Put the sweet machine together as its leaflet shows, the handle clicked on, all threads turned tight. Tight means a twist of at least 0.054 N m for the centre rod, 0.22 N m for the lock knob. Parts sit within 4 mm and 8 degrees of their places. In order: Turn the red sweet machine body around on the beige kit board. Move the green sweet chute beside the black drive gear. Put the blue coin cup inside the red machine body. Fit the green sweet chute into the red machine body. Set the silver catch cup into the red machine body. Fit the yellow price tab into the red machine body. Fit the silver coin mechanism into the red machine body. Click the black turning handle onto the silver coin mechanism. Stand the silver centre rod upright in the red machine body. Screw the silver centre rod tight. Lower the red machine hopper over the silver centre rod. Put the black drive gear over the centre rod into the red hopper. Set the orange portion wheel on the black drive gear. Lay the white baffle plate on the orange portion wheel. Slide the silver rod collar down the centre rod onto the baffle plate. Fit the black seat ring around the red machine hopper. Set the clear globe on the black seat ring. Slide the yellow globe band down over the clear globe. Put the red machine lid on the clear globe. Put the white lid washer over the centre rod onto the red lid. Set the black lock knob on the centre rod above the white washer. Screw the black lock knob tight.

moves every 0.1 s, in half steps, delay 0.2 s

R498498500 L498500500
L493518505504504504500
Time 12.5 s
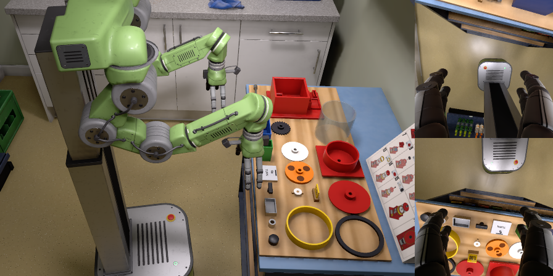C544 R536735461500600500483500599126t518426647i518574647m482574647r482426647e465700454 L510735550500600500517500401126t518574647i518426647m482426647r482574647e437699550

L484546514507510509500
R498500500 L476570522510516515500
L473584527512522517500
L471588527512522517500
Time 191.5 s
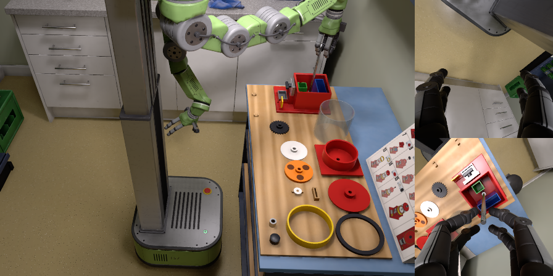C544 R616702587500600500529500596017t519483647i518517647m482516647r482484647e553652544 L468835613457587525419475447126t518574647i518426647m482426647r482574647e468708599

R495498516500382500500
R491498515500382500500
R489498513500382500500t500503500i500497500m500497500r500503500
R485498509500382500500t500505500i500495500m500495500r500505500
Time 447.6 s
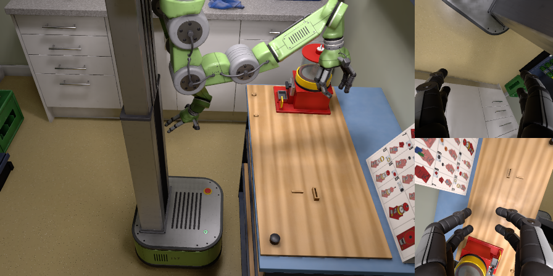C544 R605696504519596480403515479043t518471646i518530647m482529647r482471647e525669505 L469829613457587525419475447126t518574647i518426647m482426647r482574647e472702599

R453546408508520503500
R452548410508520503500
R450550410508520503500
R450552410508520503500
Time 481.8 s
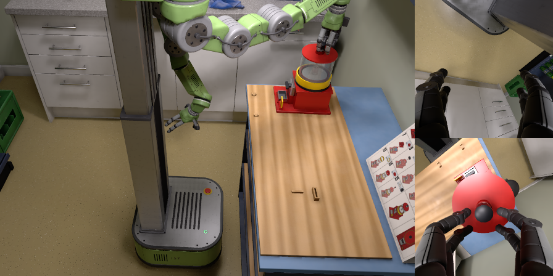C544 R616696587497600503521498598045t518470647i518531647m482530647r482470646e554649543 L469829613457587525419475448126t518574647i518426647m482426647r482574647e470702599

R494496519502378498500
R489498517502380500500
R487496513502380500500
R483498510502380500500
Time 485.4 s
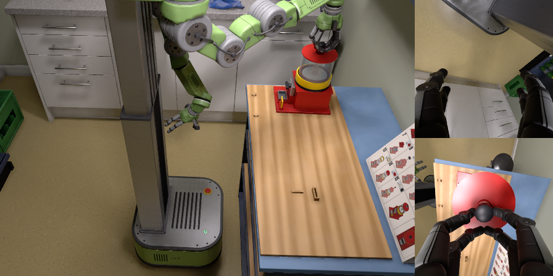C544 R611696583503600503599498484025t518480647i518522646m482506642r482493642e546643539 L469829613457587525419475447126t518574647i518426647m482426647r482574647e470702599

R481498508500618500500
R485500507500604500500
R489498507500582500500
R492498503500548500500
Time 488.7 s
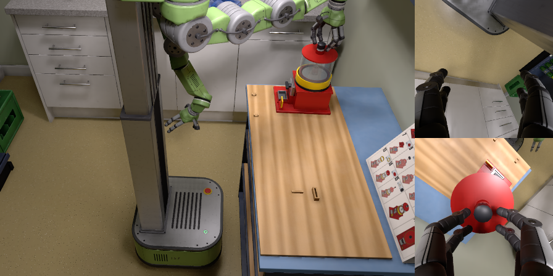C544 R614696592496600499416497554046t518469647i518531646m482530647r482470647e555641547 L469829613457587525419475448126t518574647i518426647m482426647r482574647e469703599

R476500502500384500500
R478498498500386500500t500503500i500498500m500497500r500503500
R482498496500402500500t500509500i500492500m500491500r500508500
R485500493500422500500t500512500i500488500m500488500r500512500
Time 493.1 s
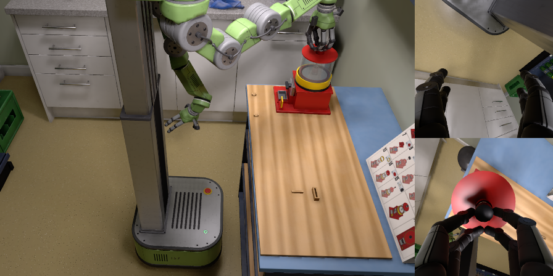C544 R608697585503600500562498422030t518477647i518523647m482508643r482491643e544650541 L469829613457587525419475448126t518574647i518426647m482426647r482574647e469703599

R517498488502384500500t500491500i500511500m500518503r500483503e520520498
R517500492502382500500t500494500i500508500m500518504r500483503e522514500 Le506496499
R516496499502380500500i500503500m500514503r500486503e522506504 Le514494499
R516498501500382500500m500508501r500492501
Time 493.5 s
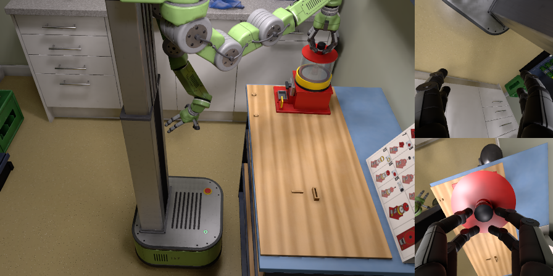C544 R612697583502600503600498493046t518470647i518531647m482522645r482478645e548653540 L469829613457587525419475448126t518574647i518426647m482426647r482574647e469703599

R516500505500382500500
R513498509502380500500r500498500
R509498513502380500500m500501500
R507496515502382498500
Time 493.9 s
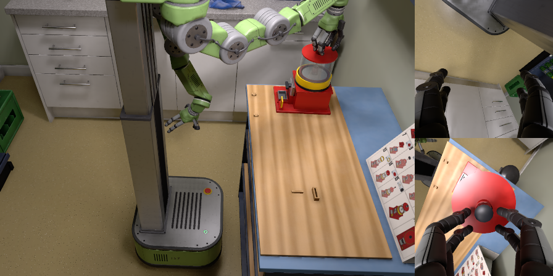C544 R615697585498600503561499579045t518470647i518531647m482530646r482470646e553652542 L469829613457587525419475447126t518574647i518426647m482426647r482574647e470702599

R503496516502382498500
R499498516502382500500
R493498517500380500500
R489498517500380498500
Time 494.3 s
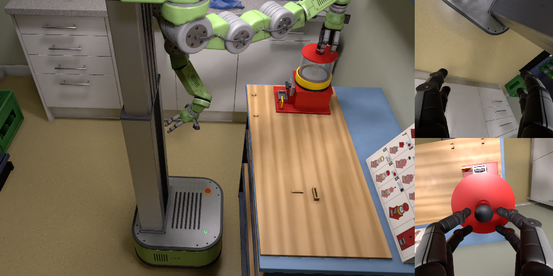C544 R616697588496600502491497600045t518470647i518531647m482530646r482470646e555646545 L469829613457587525419475447126t518574647i518426647m482426647r482574647e470702599

R485498515502380500500
R483498512502382500500
R482498506502382500500
R478500502500380500500
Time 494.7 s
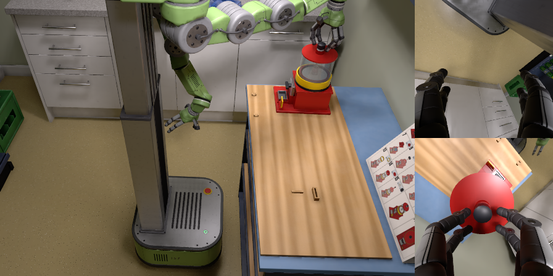C544 R614697592496600499412497548045t518470647i518531647m482530646r482470646e554643548 L469829613457587525419475448126t518574647i518426647m482426647r482574647e470702599

R478496500502382500500
R478498496502384500500t500504499i500497499m500498500r500502500
R481498494500398500500t500510499i500491499m500492500r500508500
R485500491500418500500t500513500i500488500m500489500r500512500
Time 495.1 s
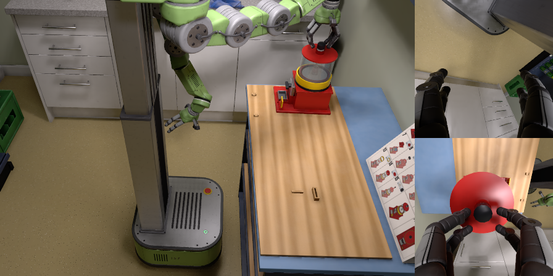C544 R610696592498600497406497466042t518471647i518530646m482529646r482471646e552651549 L469829613457587525419475448126t518574647i518426647m482426647r482574647e470702599

R489498495500454500500t500512500i500489500m500489500r500512500
R494500497500484500500t500499500i500489500m500489500r500512500
R496500496500498500500t500504499i500497499m500499500r500502500
R496500496t500509496i500490496m500494497r500506497
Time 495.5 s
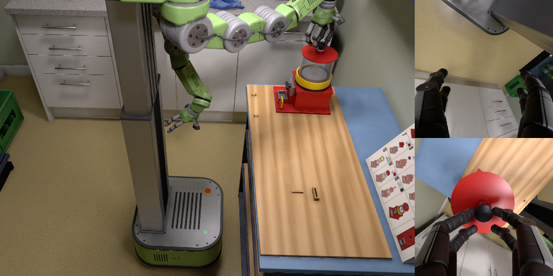C544 R609696592499600496420497440028t518477647i518522647m482517646r482484647e550655548 L469829613457587525419475448126t518574647i518426647m482426647r482574647e470702599

R496500498500506500500t500515495i500484494m500489495r500510495
R500500500500530500500t500516494i500482493m500486494r500513494
R504500502500558500500m500490496
R508498503500582500500m500496498r500504498
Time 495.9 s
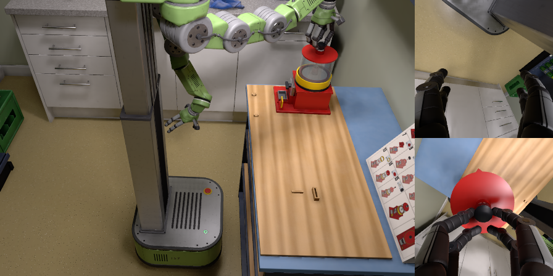C544 R610697592499600496413497451026t518479647i518521646m482507642r482493642e551654548 L469829613457587525419475448126t518574647i518426647m482426647r482574647e470702599

R512498501500600500500
R514498499500608500500
R514498495500610500500
R513498491500610500500
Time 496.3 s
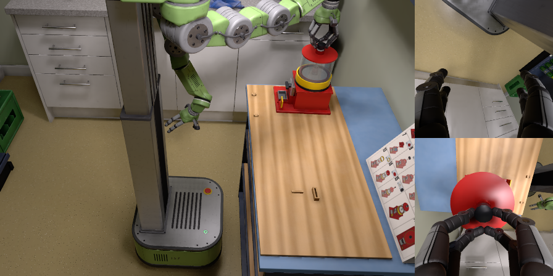C544 R613697592496600497402497520025t518479647i518521646m482507642r482494642e553646549 L469829613457587525419475448126t518574647i518426647m482426647r482574647e470702599

R513498489500608500500
R509498485500608498500e507508489 Le502500500
R507498483500608498500
R504498482500608500500
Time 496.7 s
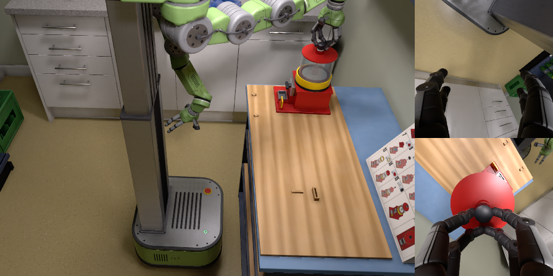C544 R616697590496600500444498583025t518479646i518521646m482507642r482494642e555642547 L469829613457587525419475447126t518574647i518426647m482426647r482574647e470702599

R500498480500610500500
R498498480500608500500
R494500480500608500500
R490500481500608500500
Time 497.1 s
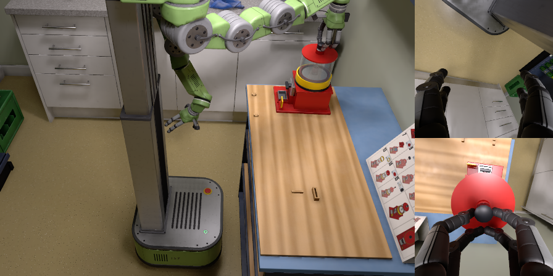C544 R617697587497600503519498598024t518480646i518520646m482507642r482494642e554646544 L469829613457587525419475448126t518574647i518426647m482426647r482574647e470702599

R486498483500606500500
R487498485498594500500
R487498489498576500500
R491500493500544500500t501512496i500482493
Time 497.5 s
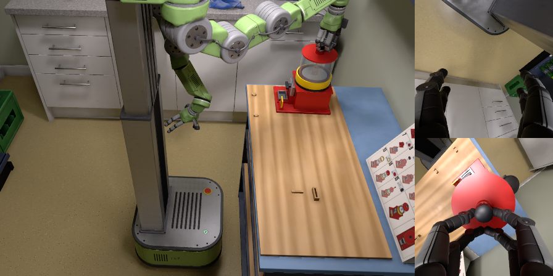C544 R615697584500600504574498567024t518481646i518521646m482507642r482494642e551647541 L469829613457587525419475447126t518574647i518426647m482426647r482574647e470702599

hold
hold
hold
R493498495500526500500t501515494i499478491m500494497r500506497e498508500
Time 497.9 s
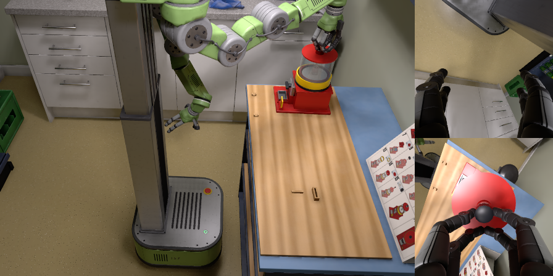C544 R614697584500600504585498552024t518481646i518521646m482507642r482494642e550647540 L469829613457587525419475447126t518574647i518426647m482426647r482574647e470702599

R489498493500554500500i499477491m500493497r500507497
R485500493500576500500i499477490e488506497
R483498493500586500500i499477490r500507497e488508499
R484498495500580500500i499477491e490508501
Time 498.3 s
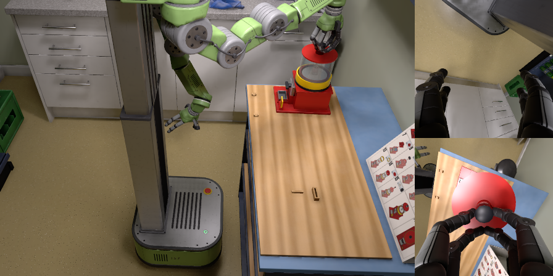C544 R613697583501600503598498522024t518481646i518521646m482506641r482494641e548648539 L469829613457587525419475448126t518574647i518426647m482426647r482574647e470702599

R488500497500564500500e492500501
R492498499500538500500e496496502
R494498499500516500500t501516494i499477491
Ri499477490
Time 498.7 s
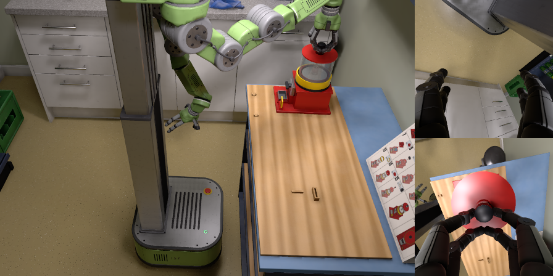C544 R611697583503600502597498477024t517481646i518521646m482506641r482494641e546649539 L469829613457587525419475448126t518574647i518426647m482426647r482574647e470702599

Ri499477490
R496498496500506500500i498477490
R494498499500526500500i498477490e498506502
R490498501500552500500i498476490
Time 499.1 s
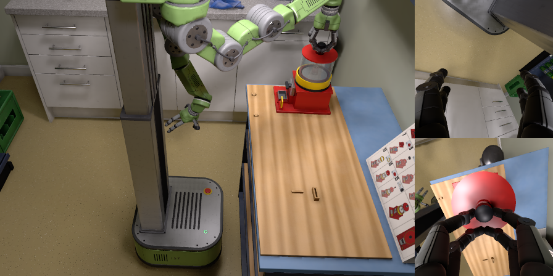C544 R611697583503600502597498475024t517481646i518521646m482506641r482494641e546649539 L469829613457587525419475448126t518574647i518426647m482426647r482574647e470702599

R486498503500574500500i498477490e495504507
R484498505500586500500i498477490e493500507
R486498505500580500500i498476490e495500509
R490498505500568500500i498476490e499498508
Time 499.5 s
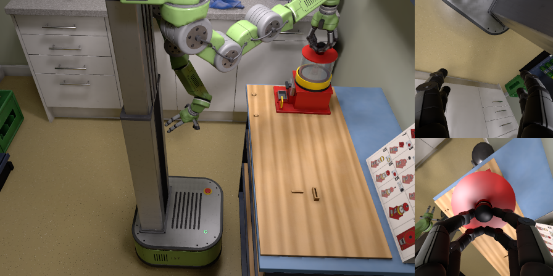C544 R608697584503600500570498429025t517480646i518521646m482506641r482494641e545649540 L469829613457587525419475448126t518574647i518426647m482426647r482574647e470702599

R496498504500540500500i497477491e501498506
R502498504500516500500i497479491
Rt502515494i497479491
Ri497479491
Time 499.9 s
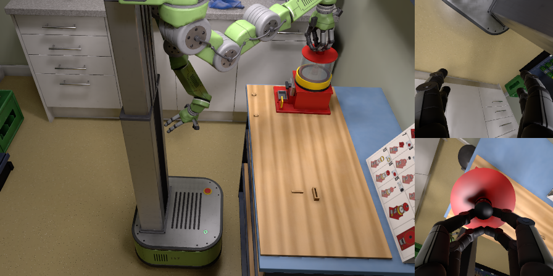C544 R607697585502600499552498414022t517481646i518519645m482506641r482494641e544649541 L469829613457587525419475448126t518574647i518426647m482426647r482574647e470702599

Rt501512496i498484494m500495498r500505498
Rt501504499i499494498m500498499r500502499
Rt500499500i500501500m500501500r500499500
Rt500499500i500501500r500499500
R502500502t501498500i500502500m500502500r500498500
Rt501498500i500502500m500502500r500498500
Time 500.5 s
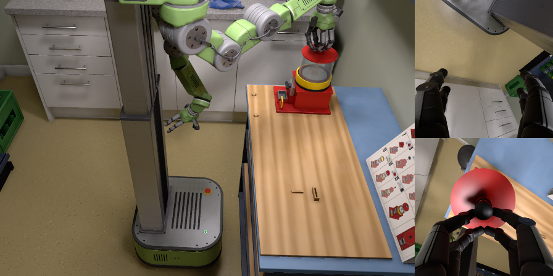C544 R607697585503600499551498414026t516479647i518521646m482507642r482493642e545649541 L469829613457587525419475447126t518574647i518426647m482426647r482574647e470702599

Rt501495499i500505500m500509501r500491501
Rt501488499i500513500m500519503r500481503
Rt501491500i500511501m500520504r500480504
Ri500507500m500516503r500484503
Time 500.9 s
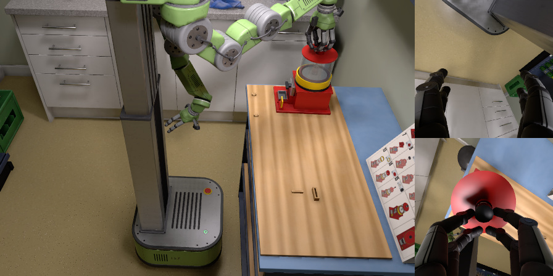C544 R608697585503600499551498414043t517470646i518529646m482519644r482481644e545649541 L469829613457587525419475447126t518574647i518426647m482426647r482574647e470702599

Ri500501500m500509502r500491502
Ri500499500
hold
Rr500499500
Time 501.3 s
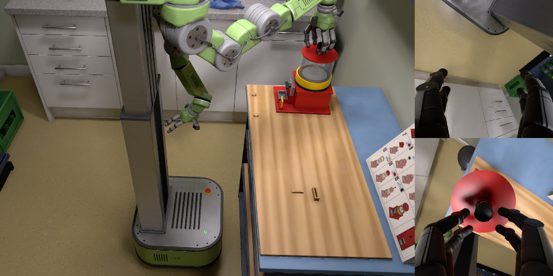C544 R608697585503600499551498414049t518467647i518532646m482531646r482469646e544649541 L469829613457587525419475448126t518574647i518426647m482426647r482574647e470702599

Rr500499500
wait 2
R498498496500498498500t501502500i500498500m500498500r500503500
R498498496500492498500t501507499i500490498m500490498r500510498
R499498494500470500500t500502500i500497500m500497500r500503500
R503498492500446500500i500501500m500502500r500498500
R509498489500422500500i500504501m500505501r500495501
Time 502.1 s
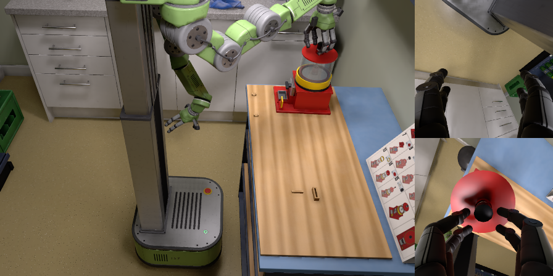C544 R608697585503600499555498417041t519471646i518528646m482527646r482473646e544650541 L469829613457587525419475448126t518574647i518426647m482426647r482574647e470702599

R511500487500410500500e514520497 Le502500500
R509498489500416500500
R507498493500430500500
R504496498500458500500
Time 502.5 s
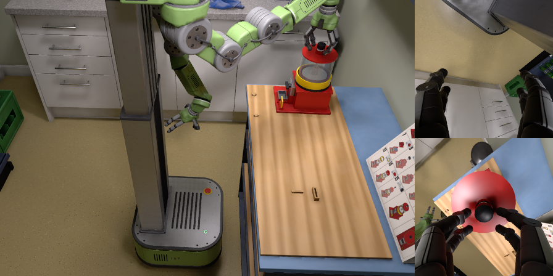C544 R610697583503600501592498460044t518470646i518530646m482530646r482470646e546653540 L469829613457587525419475447126t518574647i518426647m482426647r482574647e470702599

hold
hold
hold
Rt500505500i500495500m500495500r500505500
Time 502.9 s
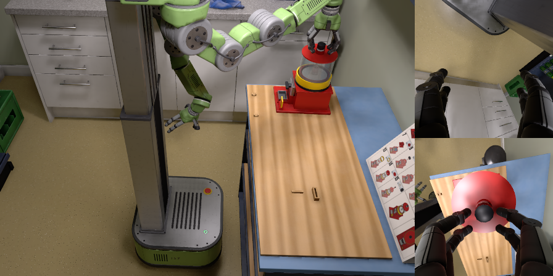C544 R611697583502600502599498484044t518470646i518530646m482530646r482470646e547653540 L469829613457587525419475448126t518574647i518426647m482426647r482574647e470702599

Rt500511500i500489500m500489500r500511500
Rt500512500i500488500m500488500r500512500
Rt500512500i500488500m500488500r500512500
Rt501500500i500501500m500489500r500511500
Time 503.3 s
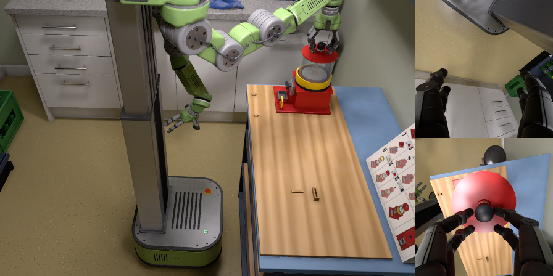C544 R611697583502600502599498484028t518478647i518523647m482522646r482478647e547653540 L469829613457587525419475447126t518574647i518426647m482426647r482574647e470702599

Rt500506498i500491497m500494498r500506498
Rt500512495i500482493m500489494r500511494
Rt500517493i500475490m500485491r500516491
R496498498500516500500r500513493
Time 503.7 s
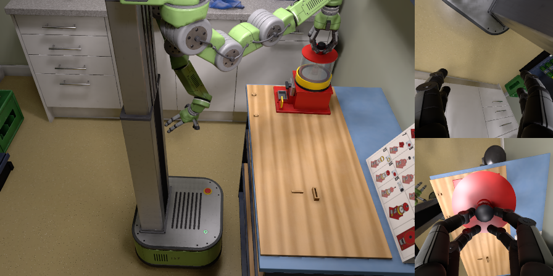C544 R611697583502600502599498484026t518480647i518522647m482509643r482491643e547653540 L469829613457587525419475448126t518574647i518426647m482426647r482574647e470702599

R492498499500542500500t500519493i500474490m500490496r500510496
R486498501500570500500e490496501
R484498505500592498500e488492503
R485498507500596498500e488486505
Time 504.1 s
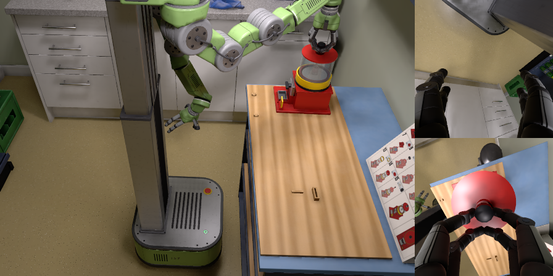C544 R610697583503600501590498457024t517481647i518521646m482506642r482494642e546653540 L469829613457587525419475447126t518574647i518426647m482426647r482574647e470702599

R489498507500586500500
R492498505502562500500
R496498502502530498500
hold
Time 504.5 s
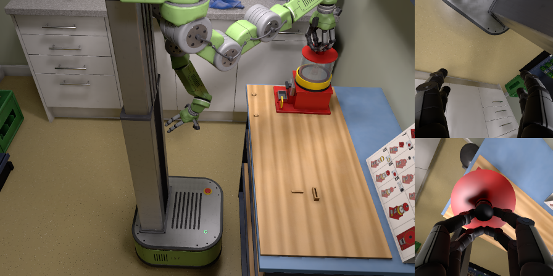C544 R607697585503600499552498415022t516482647i518520647m482506642r482494642e544649541 L469829613457587525419475448126t518574647i518426647m482426647r482574647e471702599

R504498502500502500500
hold
R504498500
Rt501508497i500487496m500496498r500505498
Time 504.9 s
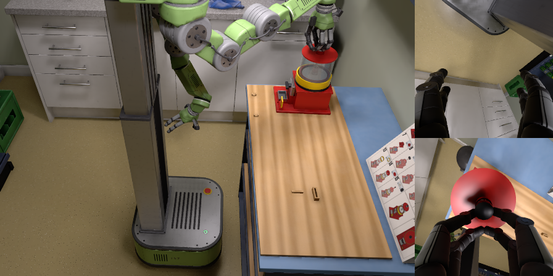C544 R607697585503600499549498413022t516482647i518520647m482506642r482494642e544649541 L469829613457587525419475447126t518574647i518426647m482426647r482574647e471702599

Rt500499500i500500501m500499500r500501500
Ri500501500m500501500r500499500
Rt500499500i500502500m500501500r500498500
Rt501499500m500502500r500498500
Rt501498500i500502500m500503500r500497500
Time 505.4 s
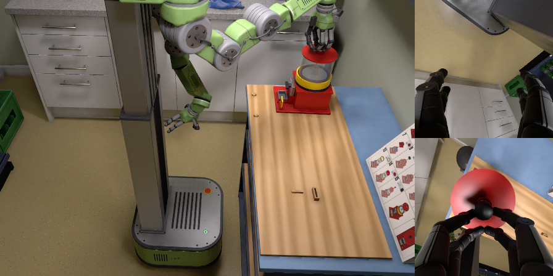C544 R607697585503600499548498412027t516479647i518522647m482507642r482492642e544649541 L469829613457587525419475447126t518574647i518426647m482426647r482574647e471702599

Rt502492499i500508499m500514502r500487502
Rt502490499i500511499m500517503r500483503
Ri500507499m500516503r500484503
Rt501498500i500501500m500511502r500489502
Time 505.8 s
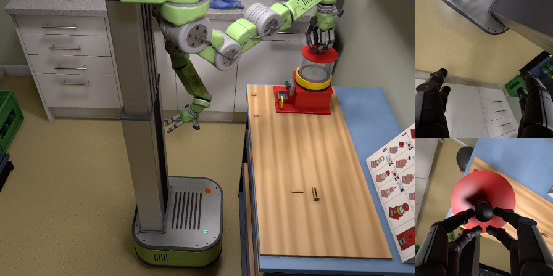C544 R608697585503600499548498412043t518471646i518530646m482520644r482480645e544649541 L469829613457587525419475448126t518574647i518426647m482426647r482574647e471702599

hold
Rm500503501r500496501
Rt500501500m500502501
hold
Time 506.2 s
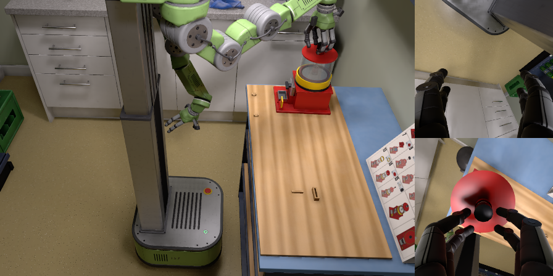C544 R608697585503600499548498412043t518471646i518529647m482529647r482471647e544649541 L469829613457587525419475448126t518574647i518426647m482426647r482574647e471702599

hold
R498498498500498500500
R498498496500494500500
R499498494500474500500
R503498492500452500500
R505498489500432500500
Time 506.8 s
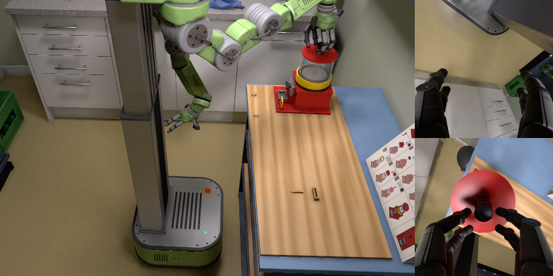C544 R608697585503600499559497419042t518471646i518529647m482529647r482471647e544649541 L469829613457587525419475448126t518574647i518426647m482426647r482574647e471702599

R507500489500420500500e510520495
R509500489500414500500e514522497 Le498502500
R511498491500414500500
R510496495500424500500
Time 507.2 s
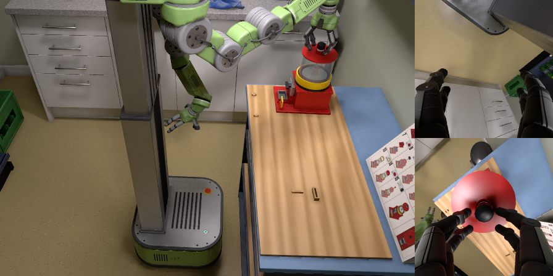C544 R610697583503600501591498458042t518471646i518529647m482529647r482471647e546653540 L469829613457587525419475447126t518574647i518426647m482426647r482574647e470702599

R508498495500438500500
R502498498500466500500
R500498498500488500500
hold
